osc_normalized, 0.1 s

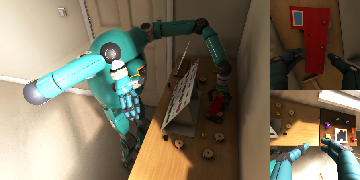R 440 -304 401, 42 -7 -90, 45 -85 27, 31, tips 0 -25 145, 12 24 146, -12 24 147. L 531 291 64, 2 -3 -100, -99 -10 -2, 69, tips 0 44 145, 12 -43 147, -12 -42 147. Base. Camera 822 -629 907, -59 52 -62, 72 68 -11

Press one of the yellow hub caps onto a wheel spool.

[0.000, 0.000, 0.000, 0.000, 0.000, 0.000, 0.50, 0.000, 0.000, 0.000, 0.000, 0.000, 0.000, 0.000, 0.000, 0.000, 0.000, 0.000, 0.037, 0.000, 0.000, 0.000, -0.05, 0.000, -0.033, 0.000, 0.000, 0.026, 0.000, 0.000, 0.026, 0.000, 0.000, 0.000, 0.000]
